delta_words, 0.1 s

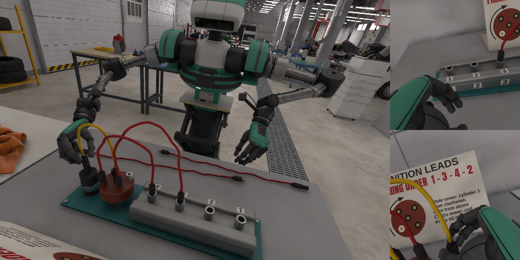R -291 377 449, 61 57 -55, -58 -15 -80, 17, tips 25 31 123, 26 65 126, 4 61 124, -10 43 56, -22 42 51. L 196 378 528, -42 91 -2, -3 1 100, 25, tips 16 -27 124, 24 -67 126, 6 -67 125, -10 -40 66, -21 -39 59. Base. Camera 523, 6 48 88, 99 -11 0

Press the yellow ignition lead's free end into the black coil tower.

R right 2 up 11 away 1 tipnear 4 tipleft 5 open 8t493496502i499502500m501507501r500499504l500499503 L right 0 close 1t500500500r500500499l500500500 B500500500
